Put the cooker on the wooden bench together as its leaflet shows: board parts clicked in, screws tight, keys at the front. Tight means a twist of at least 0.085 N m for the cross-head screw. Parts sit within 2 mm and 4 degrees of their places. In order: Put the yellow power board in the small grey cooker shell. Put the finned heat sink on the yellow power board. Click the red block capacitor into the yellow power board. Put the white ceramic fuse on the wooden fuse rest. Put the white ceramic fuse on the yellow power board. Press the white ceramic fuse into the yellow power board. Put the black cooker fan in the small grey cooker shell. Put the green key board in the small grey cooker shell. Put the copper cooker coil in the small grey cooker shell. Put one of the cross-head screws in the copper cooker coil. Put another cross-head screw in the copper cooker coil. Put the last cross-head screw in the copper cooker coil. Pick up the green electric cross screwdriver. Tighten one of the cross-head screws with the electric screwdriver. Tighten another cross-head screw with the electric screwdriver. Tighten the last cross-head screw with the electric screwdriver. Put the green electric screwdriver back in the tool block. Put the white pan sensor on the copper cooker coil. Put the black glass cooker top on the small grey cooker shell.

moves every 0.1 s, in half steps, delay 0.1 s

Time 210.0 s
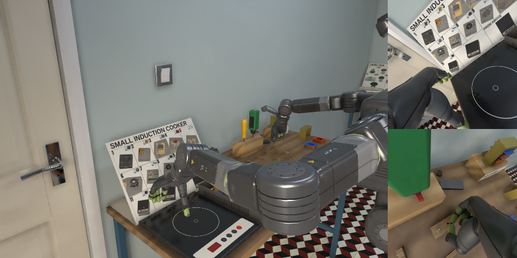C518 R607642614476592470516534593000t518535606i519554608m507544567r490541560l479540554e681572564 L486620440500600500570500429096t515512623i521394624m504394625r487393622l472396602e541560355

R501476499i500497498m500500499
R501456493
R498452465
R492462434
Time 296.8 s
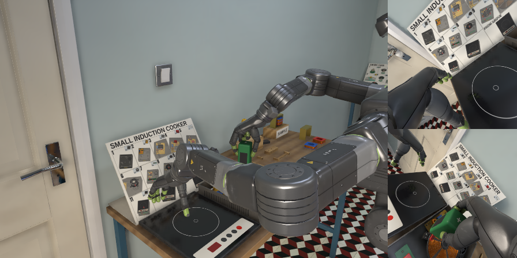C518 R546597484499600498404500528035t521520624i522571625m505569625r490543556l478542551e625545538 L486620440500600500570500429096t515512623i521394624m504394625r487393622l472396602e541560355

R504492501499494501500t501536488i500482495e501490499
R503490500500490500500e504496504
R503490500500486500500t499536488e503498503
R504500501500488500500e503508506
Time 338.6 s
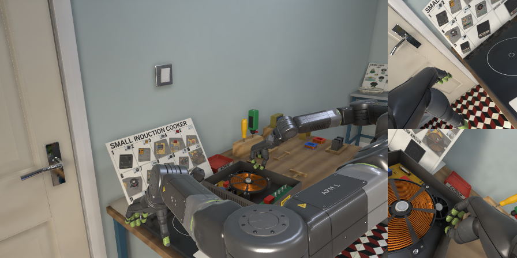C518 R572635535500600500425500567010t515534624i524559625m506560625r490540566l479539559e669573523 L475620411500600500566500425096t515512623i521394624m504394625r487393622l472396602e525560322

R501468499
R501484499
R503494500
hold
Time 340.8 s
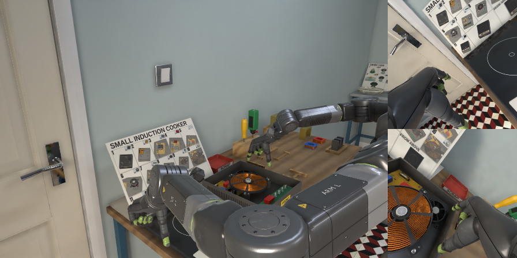C518 R572629535500600500425500567062t515495625i518601626m506543578r490540566l479539559e669570523 L475620411500600500566500425072t515512623i516394624m506457575r490460566l479461560e525560322

Rm500501497
hold
hold
hold
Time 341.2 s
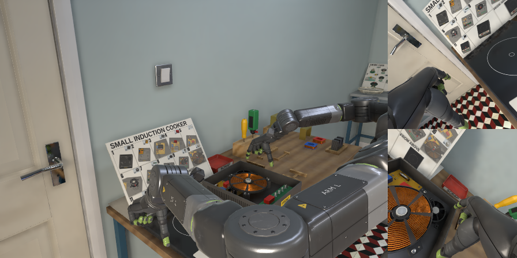C518 R572629535500600500425500567072t515488623i515605624m506544574r490540566l479539559e669570523 L475620411500600500566500425072t515512623i516394624m506457575r490460566l479461560e525560322

hold
R498480493 L504482501
R490466485 L504472504501500499500
R470474460501500501500 L506486511503498497500
R452496434501502501500e445500494 L506514517504498496500
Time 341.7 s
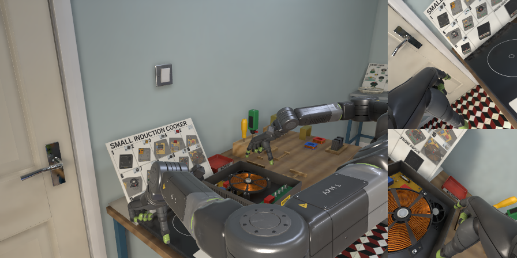C518 R571625534500600500425500567072t515488623i515606624m506544574r490540566l479539559e669569523 L475617411500600501566500425072t515512623i516394624m506457575r490460566l479461560e525560322

R442510419e430506489 L506530523507498496500
R439510419500502500500e425510483 L506532523507496496500
R440512418500502500500e422516477 L509532522506496494500
R442512419501502501500e422516472 L510532521506498494500
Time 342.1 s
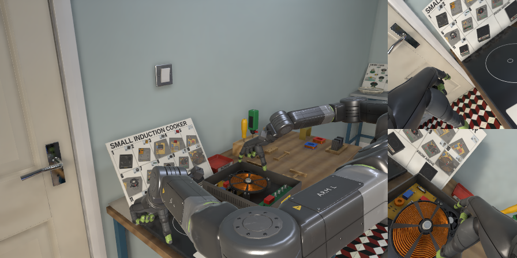C518 R560626519499600501426499567072t515488623i515606624m506544574r490540566l479539559e656570521 L476622415503600505568501426072t515512623i516394624m506457575r490460566l479461560e523562324

R440512418501502501500e419514466 L509532522507498496500
R439510419501502501500e420512462 L507530521507496496500
R440512418e420514456 L509532522507496496500
R440510418501502501500e420514451 L507530521507498496500
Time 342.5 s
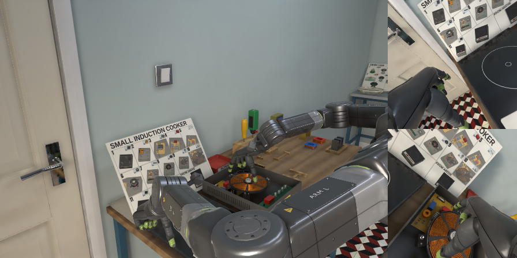C518 R547629502499600501427498569072t515488623i515606624m506544574r490540566l479539559e640573514 L477629420507599509569502428072t515512623i516394624m506457575r490460566l479461560e522566327

R442510419e420512445 L507532521506498494500
R446510426501502501500 L507530521506498494500
R458514443 L509530520507498496500
R474518461 L507528515506498497500
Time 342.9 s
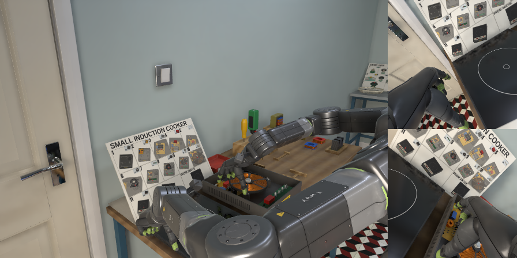C518 R535632485499600502428498570072t515488623i515606624m506544574r490540566l479539559e624576503 L478636425511598514570502429072t515512623i516394624m506457575r490460566l479461560e521570331

R488512480 L507518510503498497500
hold
L503498500
L503498500
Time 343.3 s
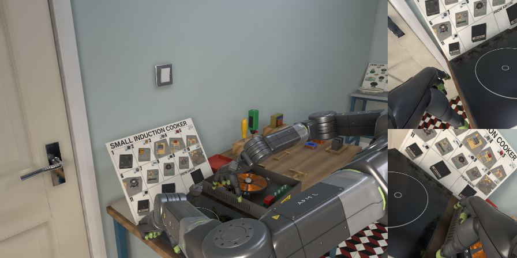C518 R531634480499600502428497570072t515488623i515606624m506544574r490540566l479539559e620578499 L479641427513598516571502430072t515512623i516394624m506457575r490460566l479461560e520572332

hold
hold
R503498500500502500500
hold
hold
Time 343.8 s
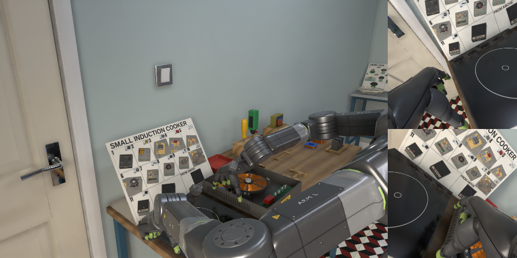C518 R531634480499600502429497570072t515488623i515606624m506544574r490540566l479539559e620578499 L479641427513598516571502430072t515512623i516394624m506457575r490460566l479461560e520572333

R503506500 L503502500
R503518497 L503508500501500501500
R503528497499500501500 L503514500
R503530500 L503516500
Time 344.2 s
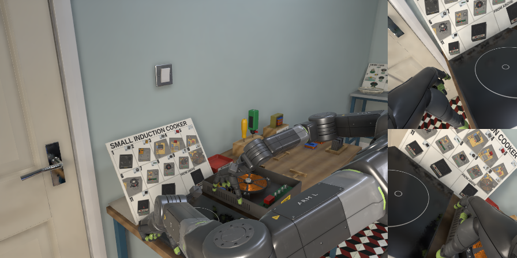C518 R531638480498600502429498570072t515488623i515606624m506544574r490540566l479539559e620580498 L479643427513598517571503430072t515512623i516394624m506457575r490460566l479461560e520573333

R503530503 L503516500
R503532500e497512492 L503516500
R501530499e496510490 L503516500
R503530500e498520490 L503516500
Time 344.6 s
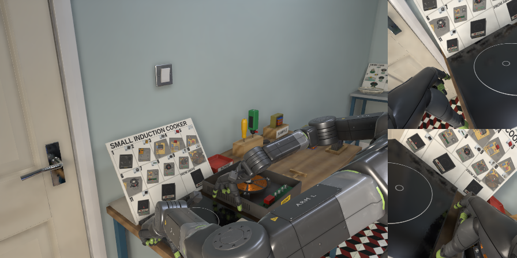C518 R531645480498600502429497570072t515488623i515606624m506544574r490540566l479539559e620583497 L479647427513598517571503430072t515512623i516394624m506457575r490460566l479461560e520575334

R503520500e501522490 L503510500
R506514500 L503504500
hold
hold
